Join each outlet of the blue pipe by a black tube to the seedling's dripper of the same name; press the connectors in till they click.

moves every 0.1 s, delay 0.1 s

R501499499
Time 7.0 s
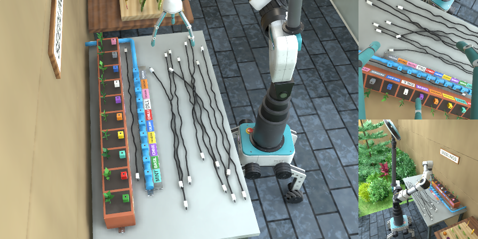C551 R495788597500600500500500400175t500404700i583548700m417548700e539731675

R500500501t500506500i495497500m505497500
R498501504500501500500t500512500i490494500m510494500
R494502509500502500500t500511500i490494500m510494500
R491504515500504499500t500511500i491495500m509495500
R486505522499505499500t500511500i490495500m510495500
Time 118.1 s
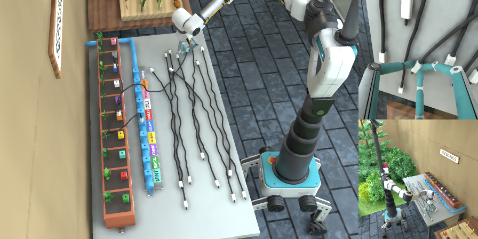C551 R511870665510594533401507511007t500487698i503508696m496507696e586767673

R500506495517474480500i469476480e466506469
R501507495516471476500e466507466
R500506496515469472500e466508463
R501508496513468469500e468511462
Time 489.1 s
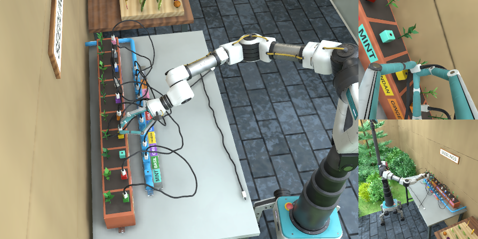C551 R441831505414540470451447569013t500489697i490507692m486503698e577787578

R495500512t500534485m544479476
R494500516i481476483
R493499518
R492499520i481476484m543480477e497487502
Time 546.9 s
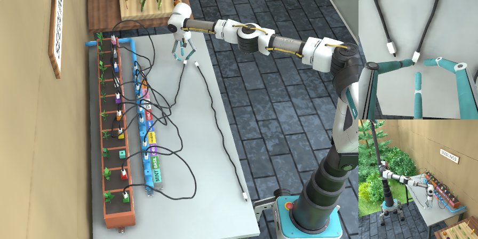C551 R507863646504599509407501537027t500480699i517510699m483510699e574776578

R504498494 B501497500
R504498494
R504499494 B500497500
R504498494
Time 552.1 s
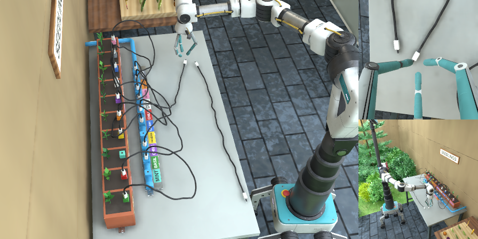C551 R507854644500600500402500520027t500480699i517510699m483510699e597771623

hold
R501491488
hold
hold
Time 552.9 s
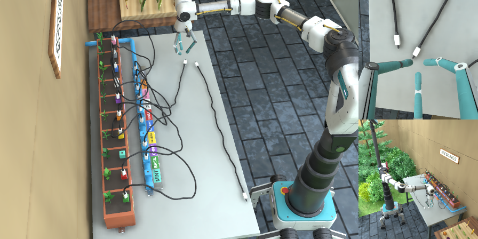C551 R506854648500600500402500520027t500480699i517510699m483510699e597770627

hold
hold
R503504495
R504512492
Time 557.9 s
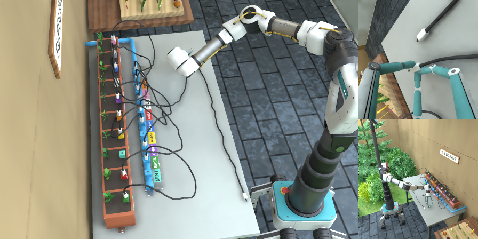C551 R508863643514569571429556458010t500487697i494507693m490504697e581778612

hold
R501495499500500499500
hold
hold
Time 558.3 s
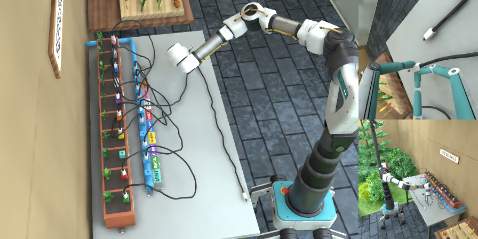C551 R508859643514569571429557458010t500487697i494507693m490504697e582776614

hold
R503495495499501502500t500531487m539479477
R505490489497502503500
R509481480493505506500
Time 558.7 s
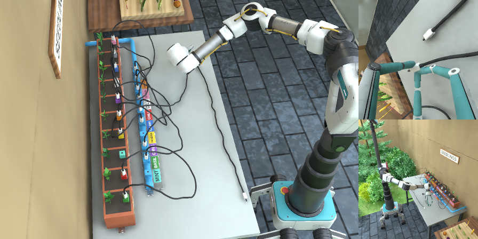C551 R508858642514570570429557458010t500487697i494507693m490504697e582776614

R512473471490507508500
R515465463486510511500e519480521
R517460457484511513500e521479522
R518457454483512514500e523480522
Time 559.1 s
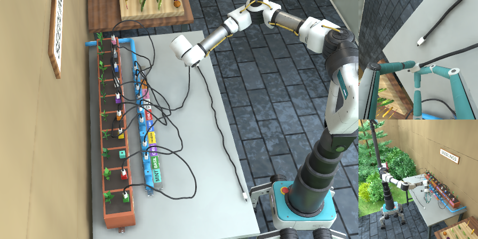C551 R512850631511580559419542459010t500486697i494507693m490504697e587771619

R519457453483512514500e523483520
R517459451482513513500
R515463448482513514500
R510469443481513514500
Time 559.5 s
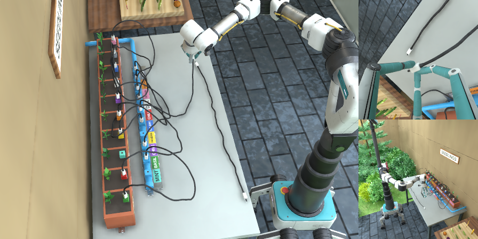C551 R518836613504592540408519465010t500486697i494507693m490504697e595764627

R506476438481513515500
R501481433480514515500m539478476
R497486429480514516500e503499502
R495488428480514516500
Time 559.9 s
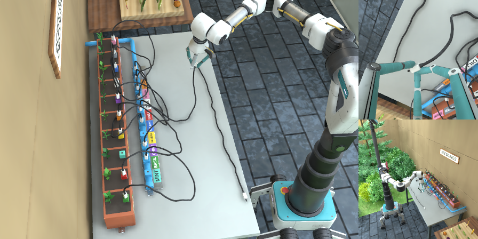C551 R518828590490598518402494479010t500486698i494507693m490504697e600763630

R495490427479514516500
R496490427479513516500
R496491427479513516500
R495491427480514517500t500530488m540478476e496512497
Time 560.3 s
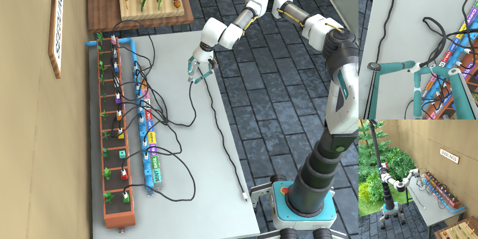C551 R515825563472596498404472500010t500486698i494507693m490504697e599764630

R493492428479514517500e493514494
R487495435479514517500
R478499444479513517500
R465506459480513516500
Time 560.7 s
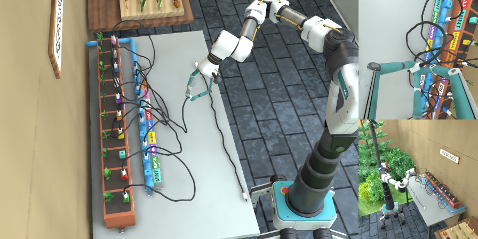C551 R510822538452586482413457524010t500486698i495506693m490503697e596769627

R453511471480513516500
R443515483480514517500
R437518489480514517500e498542485
R437520493481513517500e498544482
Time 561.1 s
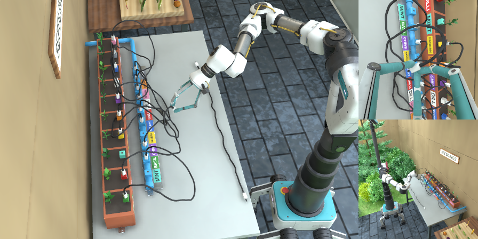C551 R492825527433569472428451549010t500486698i495506693m490503697e592781622

R441522494483512516500e498547477
R452526494485511514500e501550475
R462528495487509512500e504550474
R474531495489508510500e509548476
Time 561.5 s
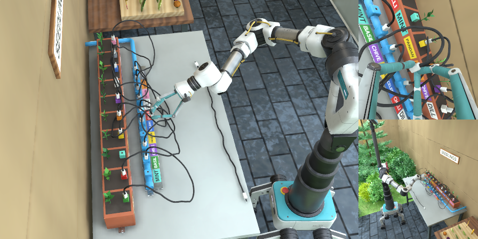C551 R473830525420552470443452567010t500486698i495506693m490503697e591797614

R483532496491507509500t500534485m540480478e512546476
R489531496493506508500e513541478
R492527497494504506500e513536479
R494521498495503505500e510527483
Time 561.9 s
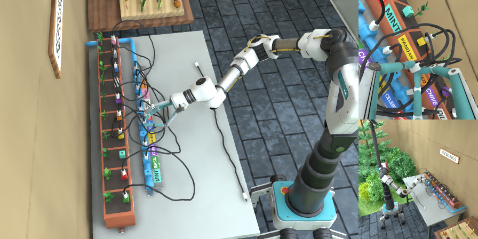C551 R464841523413540472454455577010t500486698i495507693m490504697e593812605

R496514498e508519487
R498507498498502502500e504511492
hold
hold
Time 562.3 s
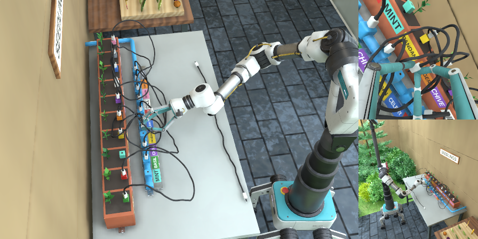C551 R462847523410535473459457580010t500486698i495507693m490504697e596820600

hold
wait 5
R500507499499500503500
R499515499498500506500
R500519499
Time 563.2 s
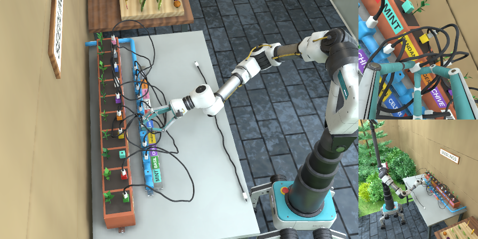C551 R462847523410534473459457581010t500486698i495507693m490504697e597821600

R501516499499500503500
R501510499
R501509500
R500507500
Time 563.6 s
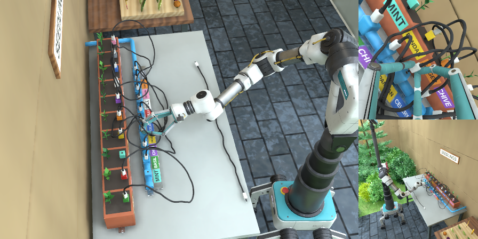C551 R462853523409530472461457581010t500486698i495507693m490504697e601827596

R501507499
R501507499
R501508499
R500507500
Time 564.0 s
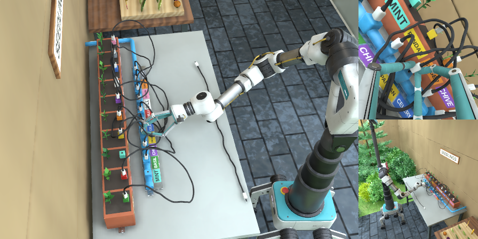C551 R462854523409530472461457581009t500487697i495508693m490505697e602829594

hold
R500506500
hold
hold
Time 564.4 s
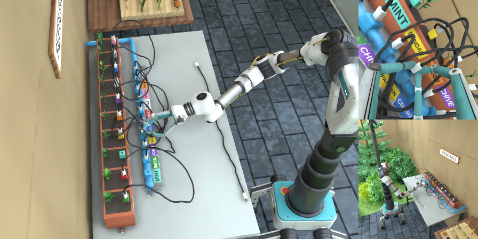C551 R462855522409529472461457581009t500488697i496508694m491506697e602829594

hold
R502506501498500499500t500537482i470472477m545474471
R503506502496500499500t500546475i461467466m554468460
R503505502497500496500t500547474i460466465m555468458
R502504501500501492500i460465464
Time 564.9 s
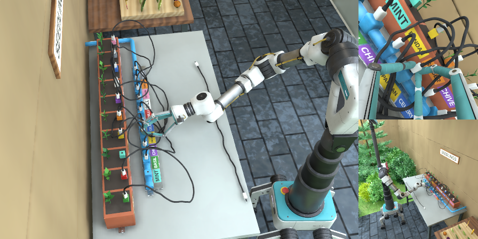C551 R462855523409529471461459582009t500488697i495508693m491506697e603830594

R502504500502501489500m556467458e480472518
R502504500503500489500
R503505501503500491500
hold
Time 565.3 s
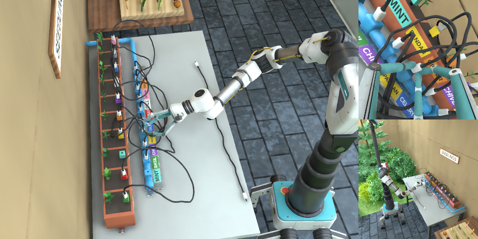C551 R462855523412538472458462582009t500489696i495509693m491506697e597823598

hold
hold
hold
R502508500502500498500
R502510499
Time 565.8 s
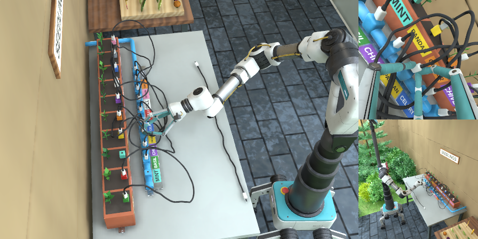C551 R462855523413541472456463582009t500489696i495509693m491506697e595820600

R502512499502500498500
R503514500
R503516500
R504517501
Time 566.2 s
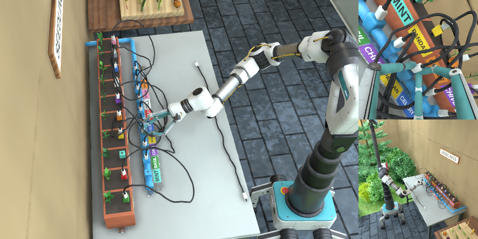C551 R462856522414542473456462581009t500489696i495509693m491507697e594819599

hold
hold
R503513501
hold
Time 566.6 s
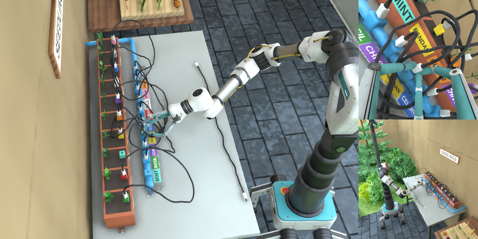C551 R462857522413542472456462581009t500490696i495510693m491507697e595820599

hold
R504511501
R502506500t500541479i464466470m551469463
R500500499t500538482i467468474m548470468
R500497498t500535483i470470476m545472470
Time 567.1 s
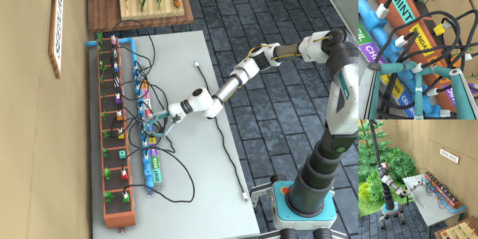C551 R462857522414542473455462581009t500490696i495510693m491507697e595820599

R501496499t500534484i472471478m544473472
R501496498t500533485i474472479m543474473
Rt500533486i475473481m542475475
Rt500532486m541476475
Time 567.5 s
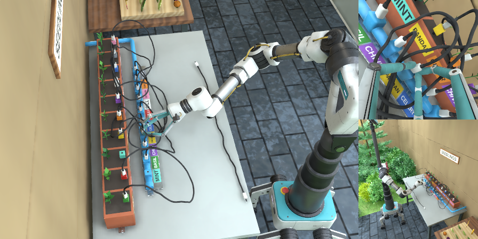C551 R462857522414544473455462581010t500489696i494509693m490506698e594819599

Ri476474482
hold
Rt500531487i477476483m540477477
Rt500522492i487482490m529483485
Rt500503499i507494501m508496496
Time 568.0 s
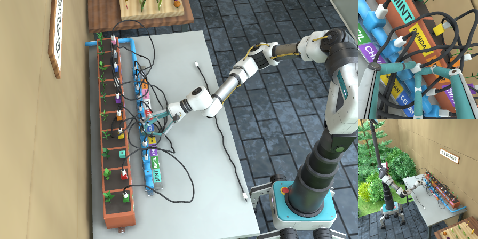C551 R462856522414544473455462581010t500488697i494509693m490506698e594819599

Rt500490502i523503505m492505501
R501498498t500488503i524504506m489506502
Rt500489502i521505505m488506502
Rt500493501i510500502m491505501
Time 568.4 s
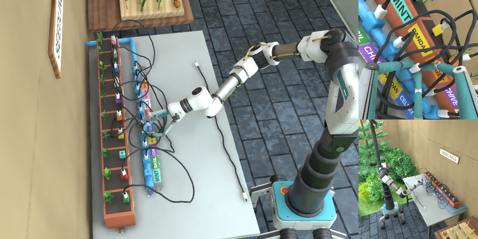C551 R462856522414543473455462581025t500480699i513512698m484509699e594819599

Ri503499500
R501500500499501499500i500498500
R501500500494504498500
R501499500487507496500t500500501m500500501e504506497
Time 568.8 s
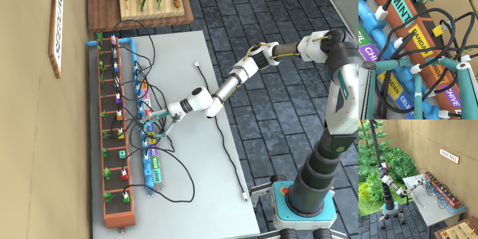C551 R462856522414544473455462581039t500474700i521512700m477514700e594819599

R502499500482510495500m500499500
R501497501481510495500t500501500m500499500
R505497501486507496500m500499500
R508493501t500501500
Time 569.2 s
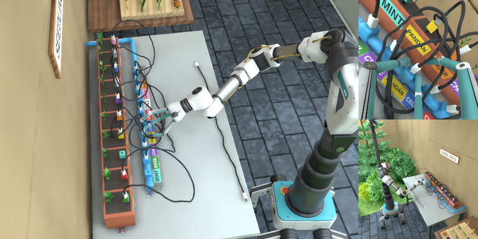C551 R462856523414544473461478589038t500474700i521512700m478513700e596822598

R514489503t500501500m500498500
R520485505t500504500i497499500m502497500
R525479507501500499500t500505498i494497498m506497498e509487524
R529473508501500497500t500516495i480489493m519489493
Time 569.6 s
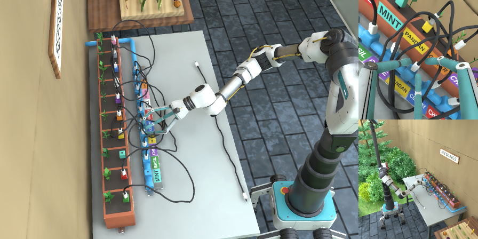C551 R466853524414544473464487593033t500477700i520511700m480511700e599822600

R533467510502500495500t500504499i495497499m505497499
R535462509502500493500t500496502i506504503m495503503
R536457509503500492500t500492503e501466529
R534451508503500492500e498463527
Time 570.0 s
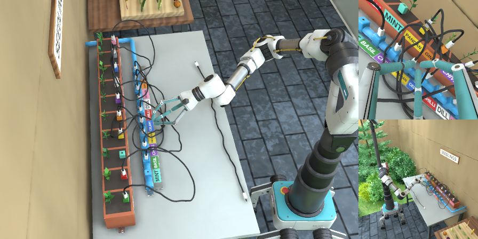C551 R477843528417549474464487592017t500484698i512507698m488507698e601815610

R531445507503500492500e495461523
R528439505502500493500e492462518
R525434504502500494500e490461515
R524432503502500494500
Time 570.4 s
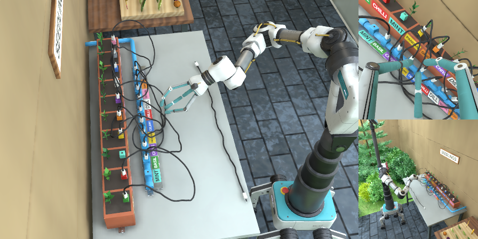C551 R488824531421557476463488592027t500480700i517510700m483510700e599802618

R523433503502500494500
R522437503502500494500
R518450502
R513464501501500497500e495477504
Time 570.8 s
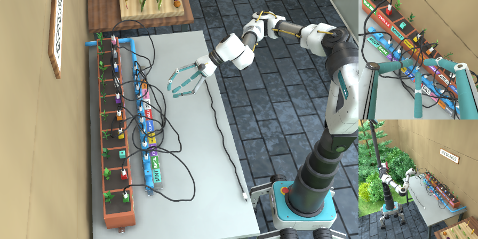C551 R495804532425562477462488592027t500480700i517510700m483510700e595789621

R507481500
hold
R502498499
hold
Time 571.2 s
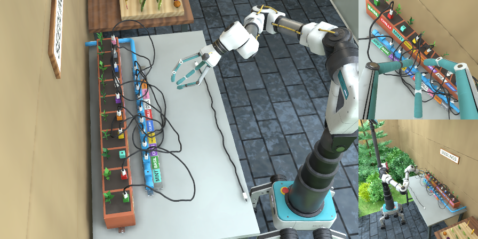C551 R499793533427564478462489592027t500480700i517510700m483510700e593783622

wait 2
R500499498500499500500
R498499495501498501500
R494499491501496503500
R491499485501494506500
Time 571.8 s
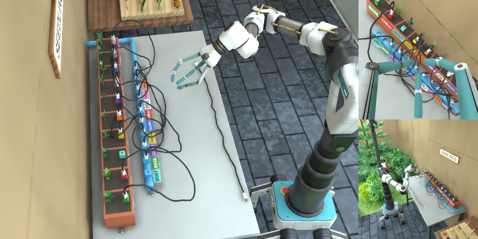C551 R499792533427564477461489591027t500480700i517510700m483510700e593783622

R487499480501491509500
R485498475502489511500
R483498470503487514500
R483498465505485516500
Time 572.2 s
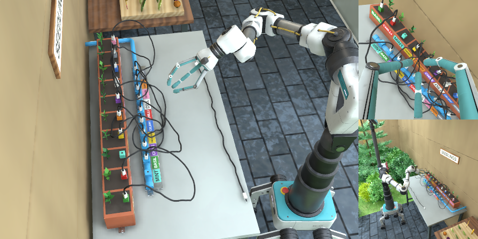C551 R495792526424558471454483587027t500480700i517510700m483510700e591786619

R484499460506482519500e498515492
R486499455507480522500e498516491
R491501449508478525500e498519489
R496502444510477528500e498523487
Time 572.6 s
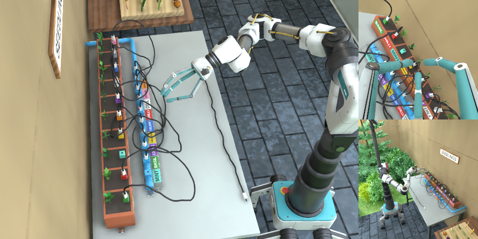C551 R489791515421546460444469577027t500480700i517510700m483510700e589791615

R504504438512475531500
R514509433514473533500
R526514429515471536500
R539519425516469538500
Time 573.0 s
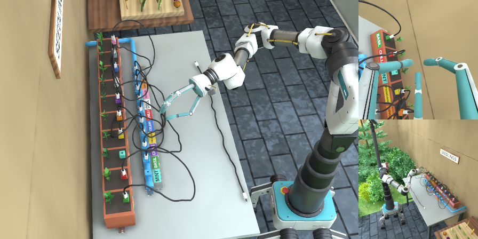C551 R489791490424523439441436550027t500480700i517510700m483510700e588800609

R554525422516467540500
R569525420515465542500
R583519420512463543500
R594505422508461544500
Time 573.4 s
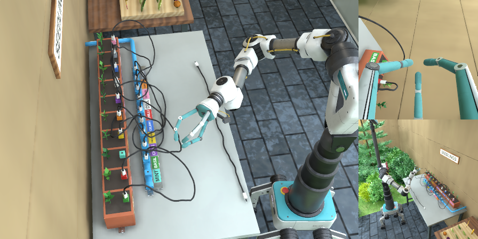C551 R507798462446505416467407515027t500480700i517510700m483510700e588810601

R602491426505458544500e483507466
R608483434504456543500e476499461
R609490445507456541500e473493458
R606502458510457539500e472488458
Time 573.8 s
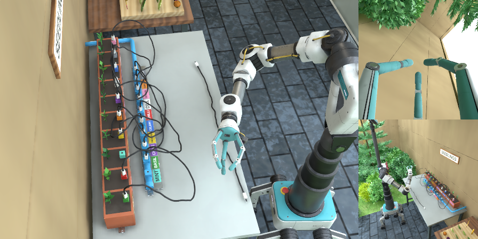C551 R545796435492495400517402504027t500480700i517510700m483510700e583814589

R598518471513458539500e472485457
R585533483517460538500e473483456
R567545494520463537500e475481456
R549552502523467536500e477478457
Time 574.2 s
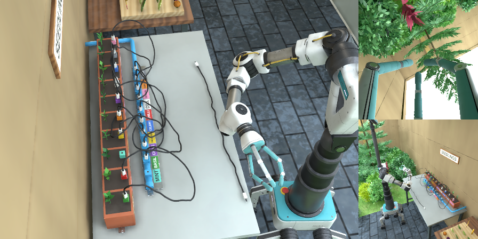C551 R579800424535512407554416510027t500480700i517510700m483510700e574810574

R530555509525471535500e479476458
R513553514526476534500e481475459
R498548518527480532500e484475461
R487541520527484531500e487475463
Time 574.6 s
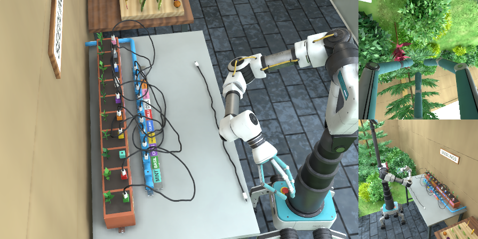C551 R597821427553553434580442518027t500480700i517510700m483510700e566803559

R478533520526487529500e489476465
R473525519524491527500e491477467
R470517518522494524500e493479470
R470510517520496522500e495481474
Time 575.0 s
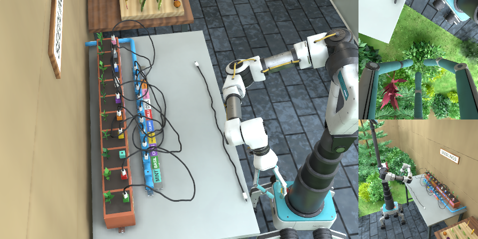C551 R589839437534589468594472521027t500480700i517510700m483510700e563795546

R472504515518497520500e497484477
R475500513515498517500e498486480
R480498510512499514500e498488484
R484497507510500511500e499491487
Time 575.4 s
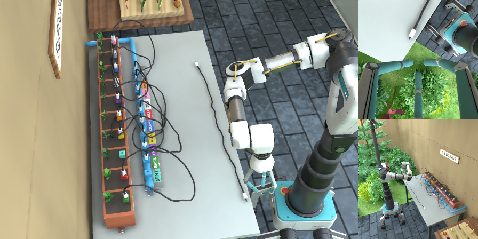C551 R577843444511599490597491521027t500480700i517510700m483510700e561789538

R489498505507500508500
R494498502
R498499501502500502500
hold
